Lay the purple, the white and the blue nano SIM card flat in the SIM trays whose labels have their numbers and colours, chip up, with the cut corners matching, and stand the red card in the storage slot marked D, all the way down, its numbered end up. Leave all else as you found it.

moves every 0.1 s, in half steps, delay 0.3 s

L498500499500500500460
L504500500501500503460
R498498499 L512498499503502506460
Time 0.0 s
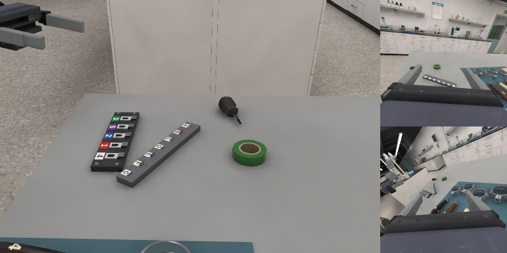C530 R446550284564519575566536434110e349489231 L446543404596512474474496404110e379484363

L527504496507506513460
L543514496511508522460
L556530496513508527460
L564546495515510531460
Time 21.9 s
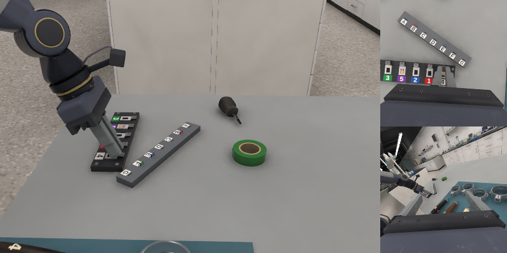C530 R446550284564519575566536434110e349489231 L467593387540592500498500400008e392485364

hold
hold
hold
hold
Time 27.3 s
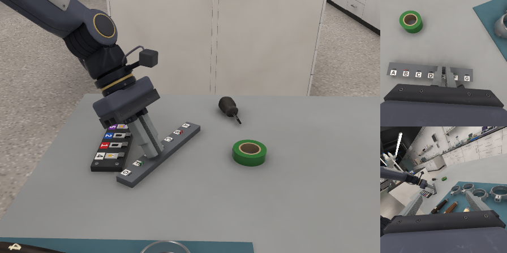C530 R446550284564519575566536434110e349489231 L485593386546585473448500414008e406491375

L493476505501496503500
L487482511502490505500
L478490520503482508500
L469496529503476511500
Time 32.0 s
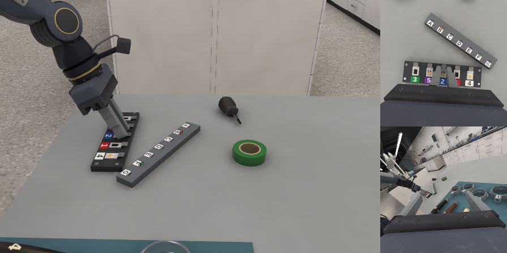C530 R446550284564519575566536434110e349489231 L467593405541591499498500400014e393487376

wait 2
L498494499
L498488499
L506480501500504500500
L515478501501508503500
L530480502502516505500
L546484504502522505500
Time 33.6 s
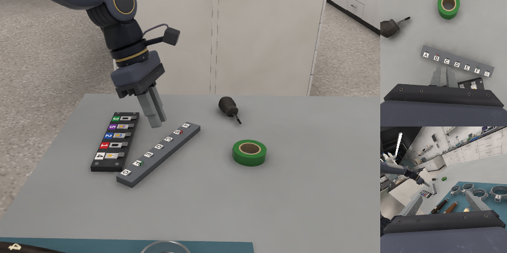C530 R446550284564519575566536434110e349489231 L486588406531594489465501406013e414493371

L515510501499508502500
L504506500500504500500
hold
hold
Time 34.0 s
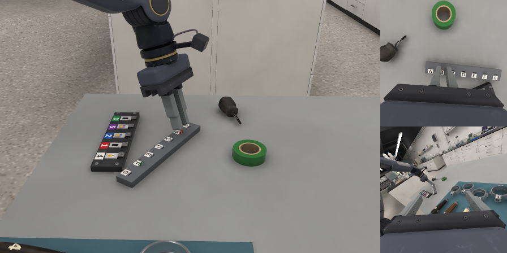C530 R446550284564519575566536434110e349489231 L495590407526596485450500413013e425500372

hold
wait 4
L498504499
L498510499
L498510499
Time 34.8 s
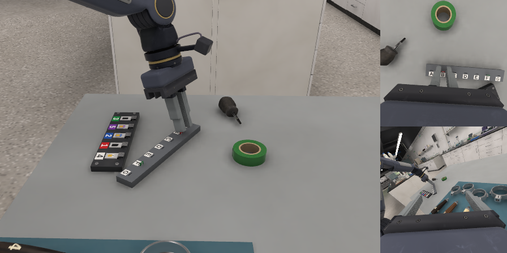C530 R446550284564519575566536434110e349489231 L497591407525596485448500415013e427501372

L498506499
hold
L497500501
L497500501500500500497
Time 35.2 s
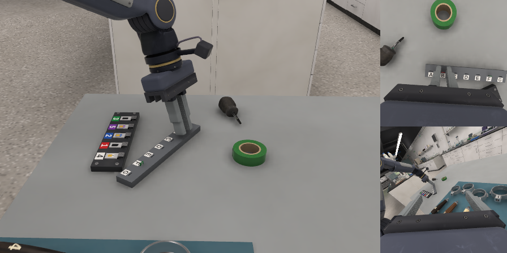C530 R446550284564519575566536434110e349489231 L497593407525596485448500415013e427501372

hold
hold
hold
L498498499500500500497
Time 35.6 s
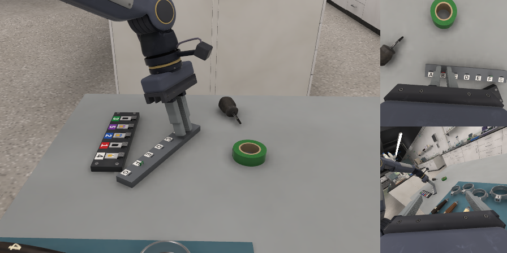C530 R446550284564519575566536434110e349489231 L497594407525596485448500415013e428502372

hold
hold
hold
L498490499
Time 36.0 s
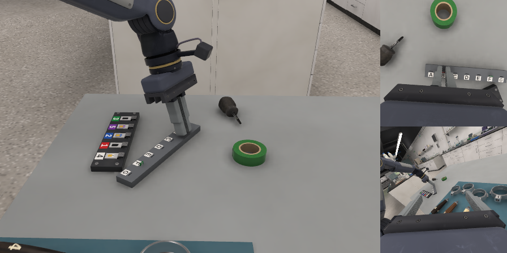C530 R446550284564519575566536434110e349489231 L497594407525596485448500415008e428502372

L498482499
L498474499
L496472498
L492474489
L484480475
L472492458
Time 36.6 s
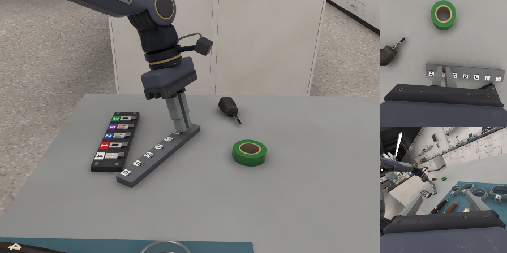C530 R446550284564519575566536434110e349489231 L497591407525596485448500415008e426501372

L465502447
L466510448
L474514459
L484512478
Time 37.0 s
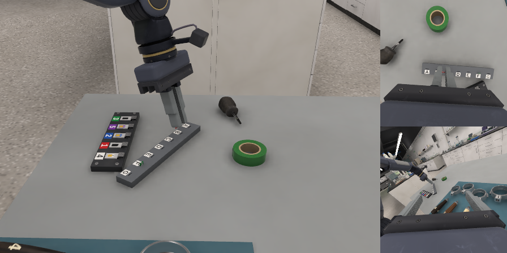C530 R446550284564519575566536434110e349489231 L494587402525596485448500415008e421497370

L493508492
L498504499
hold
hold
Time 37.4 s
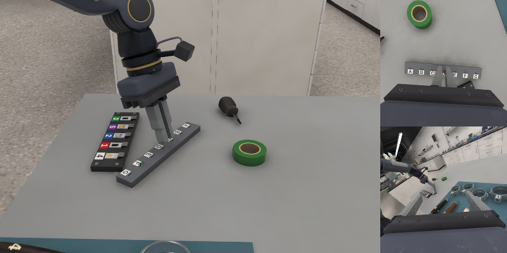C530 R446550284564519575566536434110e349489231 L489590393525596485448500415008e416494368

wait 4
L498504499502500501500
L496508498
L496508498
L497506501
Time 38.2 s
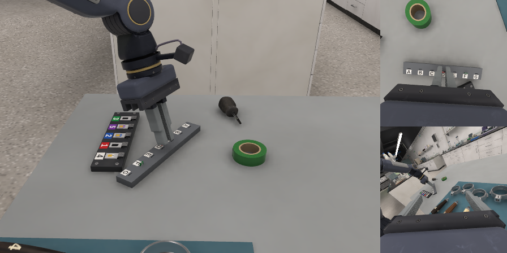C530 R446550284564519575566536434110e349489231 L489591393525596485448500415008e416494368

L497504501
hold
hold
hold
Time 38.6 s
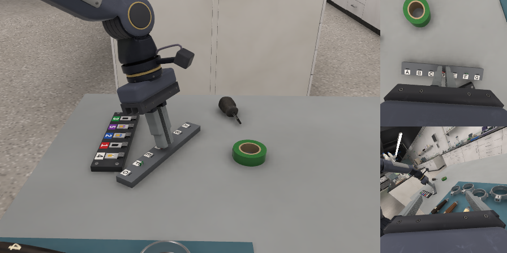C530 R446550284564519575566536434110e349489231 L488592393524596485448500415008e417494368

hold
L498500499
L498502499
L498504499
L497504501500500500505
hold
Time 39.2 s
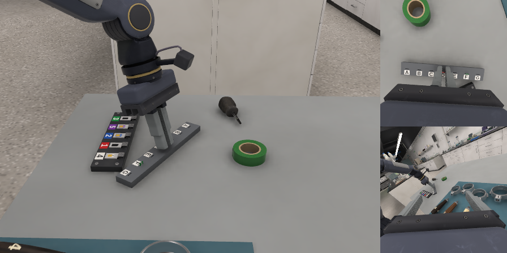C530 R446550284564519575566536434110e349489231 L488593393524596485448500415008e417494368

hold
hold
hold
L498498499
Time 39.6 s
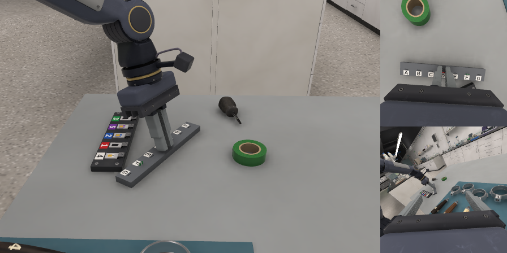C530 R446550284564519575566536434110e349489231 L488594393524596485448500415012e418495368

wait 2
L498490499
L498478499
L497460501
L494446503500500500537
L485434508
L477432513
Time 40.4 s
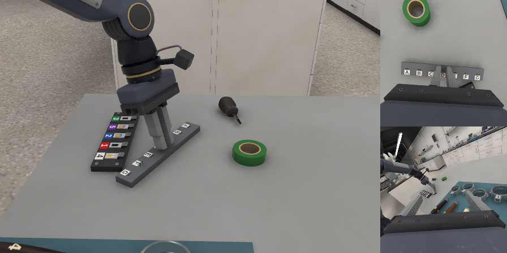C530 R446550284564519575566536434110e349489231 L488592393524596485448500415013e417494368

L468434517
L465440520
L470454518
L481472510
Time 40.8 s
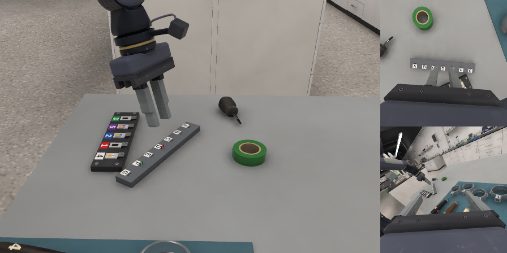C530 R446550284564519575566536434110e349489231 L486579395524596485448500414033e408490369

L491488504
hold
hold
hold
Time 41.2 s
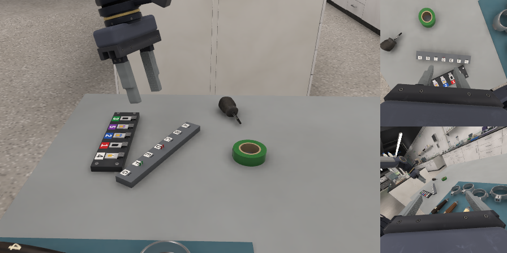C530 R446550284564519575566536434110e349489231 L480569398524596485448500414050e399488373

hold
hold
hold
hold
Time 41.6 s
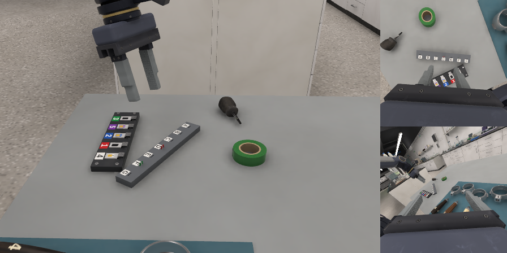C530 R446550284564519575566536434110e349489231 L480569398524596485448500414050e399488373

hold
hold
hold
hold
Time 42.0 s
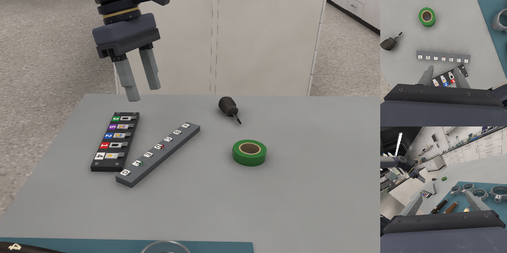C530 R446550284564519575566536434110e349489231 L480569398524596485448500415050e399488373

done
